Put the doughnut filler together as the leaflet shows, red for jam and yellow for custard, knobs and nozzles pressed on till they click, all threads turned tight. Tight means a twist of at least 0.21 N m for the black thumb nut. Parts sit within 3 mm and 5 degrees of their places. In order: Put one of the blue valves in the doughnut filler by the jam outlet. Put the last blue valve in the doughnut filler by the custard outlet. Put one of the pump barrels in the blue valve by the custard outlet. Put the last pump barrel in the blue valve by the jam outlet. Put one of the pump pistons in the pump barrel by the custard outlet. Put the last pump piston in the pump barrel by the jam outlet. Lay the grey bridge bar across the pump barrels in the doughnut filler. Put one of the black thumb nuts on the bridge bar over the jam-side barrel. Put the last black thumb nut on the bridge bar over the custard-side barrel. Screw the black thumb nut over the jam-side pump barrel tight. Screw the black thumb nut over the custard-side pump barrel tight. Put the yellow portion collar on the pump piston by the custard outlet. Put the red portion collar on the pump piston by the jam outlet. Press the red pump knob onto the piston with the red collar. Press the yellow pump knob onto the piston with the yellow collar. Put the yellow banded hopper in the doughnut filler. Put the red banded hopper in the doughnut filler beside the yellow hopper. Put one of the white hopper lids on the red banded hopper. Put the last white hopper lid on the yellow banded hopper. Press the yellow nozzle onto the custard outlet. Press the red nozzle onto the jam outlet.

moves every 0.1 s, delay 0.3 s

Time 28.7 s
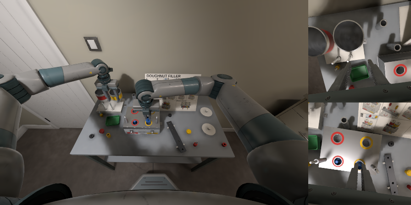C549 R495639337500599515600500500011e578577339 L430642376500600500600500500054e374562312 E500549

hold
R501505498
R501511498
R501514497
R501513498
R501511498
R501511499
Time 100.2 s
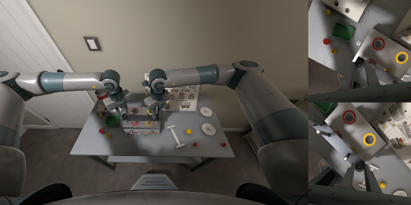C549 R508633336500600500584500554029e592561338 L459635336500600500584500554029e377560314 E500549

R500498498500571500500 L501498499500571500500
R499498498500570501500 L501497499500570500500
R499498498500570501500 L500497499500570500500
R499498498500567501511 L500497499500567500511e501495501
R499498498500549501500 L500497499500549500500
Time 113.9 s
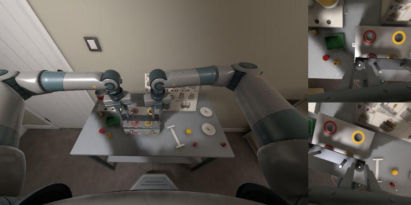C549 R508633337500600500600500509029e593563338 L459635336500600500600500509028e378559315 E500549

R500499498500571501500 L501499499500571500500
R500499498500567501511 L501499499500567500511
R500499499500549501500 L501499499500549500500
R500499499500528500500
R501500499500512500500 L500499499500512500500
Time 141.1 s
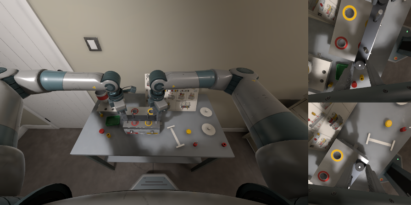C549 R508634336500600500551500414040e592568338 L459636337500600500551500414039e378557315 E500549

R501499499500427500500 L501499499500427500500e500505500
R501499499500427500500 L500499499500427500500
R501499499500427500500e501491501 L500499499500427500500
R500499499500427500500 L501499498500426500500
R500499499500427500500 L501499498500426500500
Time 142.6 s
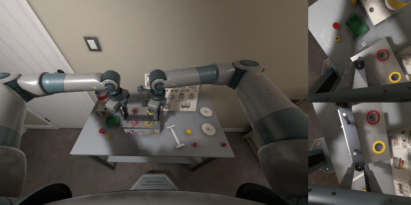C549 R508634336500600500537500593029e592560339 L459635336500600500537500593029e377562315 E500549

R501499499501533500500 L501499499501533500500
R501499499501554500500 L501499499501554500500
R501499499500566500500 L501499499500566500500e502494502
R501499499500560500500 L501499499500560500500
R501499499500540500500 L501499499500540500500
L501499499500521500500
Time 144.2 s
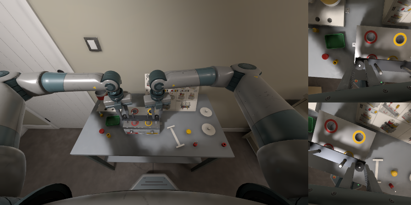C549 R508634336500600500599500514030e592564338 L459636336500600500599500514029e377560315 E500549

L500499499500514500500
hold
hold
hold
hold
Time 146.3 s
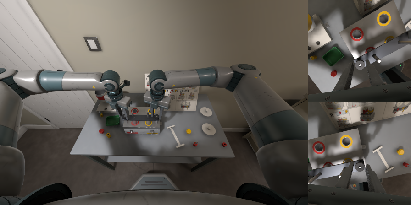C549 R508634336500600500595500470040e592564338 L458635336500600500595500470039e377558315 E500549

R501499499500431500500 L501499499500431500500
R501499499500431500500 L501499499500431500500
R501499499500431500500 L501499498500431500500
R500499499500431500500 L501499499500431500500
R500499499500442500500 L500499499500442500500
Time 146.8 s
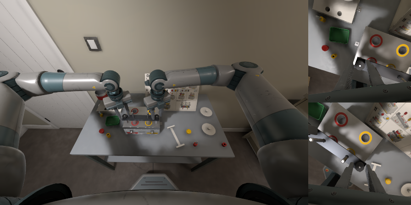C549 R508634336500600500584500555040e593562338 L459635337500600500584500555039e377560315 E500549

R500499499500462500500 L501499499500462500500
hold
hold
R501500498500498500460 L501499499500498500461
Le501497501
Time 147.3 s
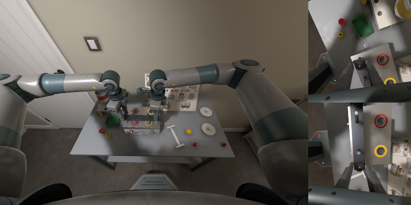C549 R508634336500600500515500599040e592560339 L459635337500600500515500599039e377563314 E500549

hold
hold
R501500499500511500500 L500499499501511500500
R501500499500530500500 L500499499501530500500
R501500499500550500500e499502500 L501499499500550500500
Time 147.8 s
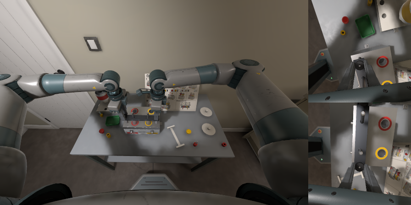C549 R508634336500600500509500600029e592560339 L459636336500600500509500600028e377563314 E500549

R501500499500562500500 L501499499500563500500
R501499499500567500500 L501499498500567500500e502493502
R501499499500568500500 L501499498500568500500
R501499499500569500500 L501499498500569500500
R500499499500570500500 L500499498500569501500
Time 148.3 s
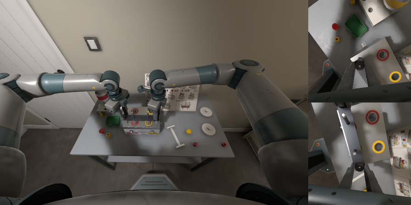C549 R508634336500600500547500588030e592560339 L459635337500600500547500588030e377562314 E500549

R500499499500569500500 L500499498500569501500
R500499499500569500500 L500499498500569501500e501494502
R501499499500568500500 L500499498500569500500
R501499499500569500500 L499499498500569500500
R500499499501558500500 L499499498500558500500
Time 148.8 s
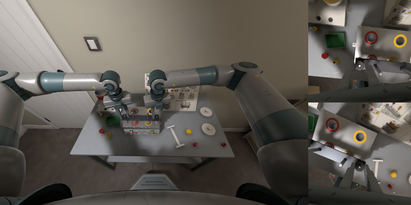C549 R508634336500600500599500516029e592563338 L459635337500600500599500517030e377560314 E500549

R501499499501539500500 L499499499500538501500
L499499499500520501500
hold
L500499500
hold
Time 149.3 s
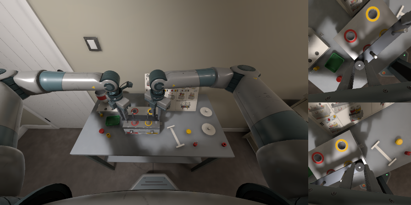C549 R508634336500600500580500440029e592566338 L459635336501600500580499440029e377558315 E500549

hold
R500499499500502500511 L500499500501501500511
hold
hold
L500499499500500500500
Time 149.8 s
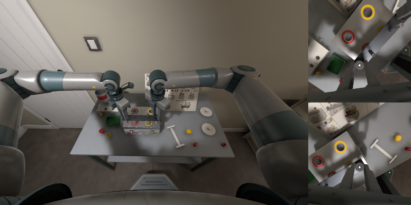C549 R508634336500600500576500435029e593566338 L459635336500600500575500434029e377558315 E500549

R501500499500497500500 L501499499500496500500
R501500499500480500500 L501499499500479500500
R501500499500460500500 L501499499500460500500e502502501
R501499499500444500500 L501499499500444500500
R501499499500437500500 L501499499500437500500
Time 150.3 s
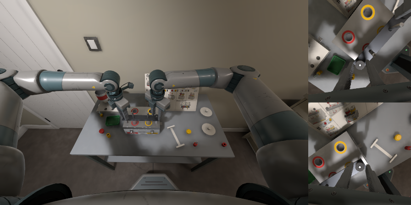C549 R508634336500600500576500435040e592566338 L459635336500600500575500434040e377558315 E500549

R501499499500434500500 L501499498500434500500e500504500
R501499499500433500500 L500499498500433500500
R501499499500433500500 L500499499500433500500
R500499499500433500500 L501499499500433500500
R500499499500433500500 L501499499500433500500e501506500
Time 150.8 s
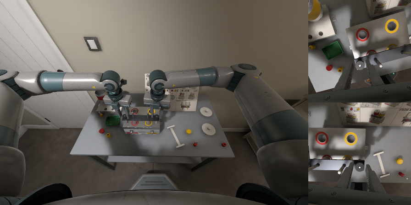C549 R508634336500600500600500496040e593564338 L459635337500600500600500496040e377559315 E500549

R500499499500433500500 L501499499500433500500
R501499499500433500500 L501499499500433500500
R501499499500437500500 L501500499500436500500e500504500
R501499499500454500500 L501499499500453500500
R501499499500473500500
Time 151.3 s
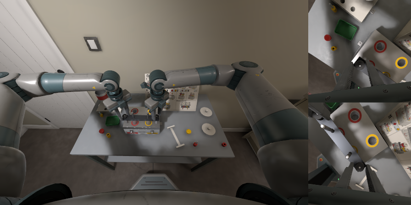C549 R508634336500600500564500577040e592562338 L459635336500600500564500577040e377561314 E500549

hold
R501499498501496500460 L501499499500497500460
hold
hold
hold
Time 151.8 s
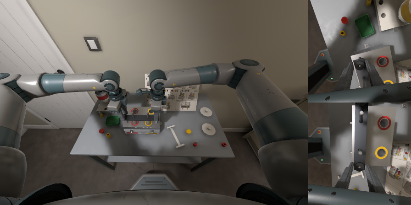C549 R508634336500600500510500599040e592560339 L459635336500600500510500599040e377562314 E500549

hold
hold
R500499499500504500500 L500499499500503500500
R500499499500521500500 L500499499500520500500
R500499499500541501500e501501500 L500499499500541500500
R501499499500557501500 L501499499500558500500
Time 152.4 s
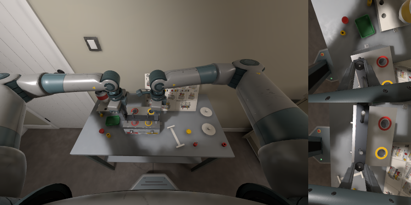C549 R508634336500600501509499600029e592560339 L459635336500600500510500600028e377562314 E500549

R501499499500565501500 L501499499500566500500e502495502
R501499499499568500500 L501499498500567500500
R501499499499569500500 L501499498500569500500
R501499499500569500500 L501499498500569500500
R501499499500569500500 L500499498500569500500e503495502
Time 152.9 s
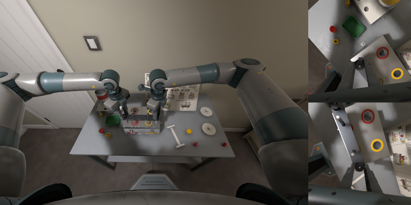C549 R508633336500600501555500583030e593559338 L459634337500600500555500583030e377561314 E500549

R501499499500569500500 L500499498500569500500
R500499499500569500500 L500499498500569500500
R500500499500569500500 L499499498500569501500e501492502
R500500499500566500500 L499499498501565501500
R500500499500548500500 L499499499501549501500
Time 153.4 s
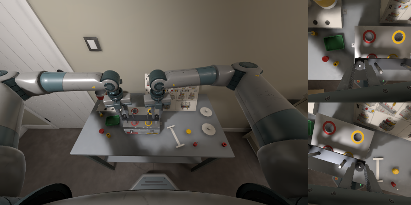C549 R508634336500600500600500507030e592563338 L459635337501600500600499507030e377559314 E500549

R501500499500529500500
L500499500500513500500
hold
hold
hold
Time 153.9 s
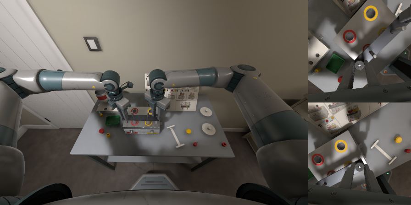C549 R508634336500600500578500437029e592565338 L459635336500600500578500437029e377557315 E500549

hold
R500499499500502500512 L499499499500501500512
hold
L500499499
hold
hold
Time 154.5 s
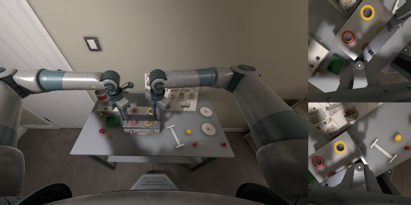C549 R508634336500600500576500435040e592565338 L459635336500600500575500434037e377557315 E500549

hold
R501499499501489500500 L501499499500489500500
R501500499501470500500 L501499499500469500500
R501500499500451500500 L500499499500451501500
R501499499500440500500 L500499499500440501500
R501499499500446500500 L501499499500446500500
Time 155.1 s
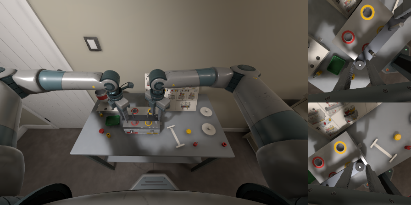C549 R508634336500600500576500435041e592565338 L459635336500600500576500435041e377557315 E500549

R501499499500464500500 L501499499500464500500e500502500
hold
hold
hold
hold
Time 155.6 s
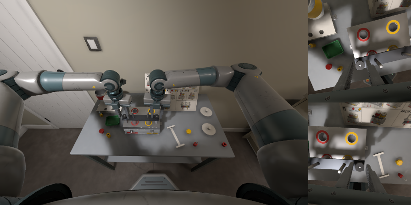C549 R508634336500600500600500495041e592564338 L459635336500600500600500495041e377559315 E500549

R501490499 L501492499
R504482498 L498484498
R519477494 L486478493
R538481489 L471478487500500500503
R555493485 L456489481
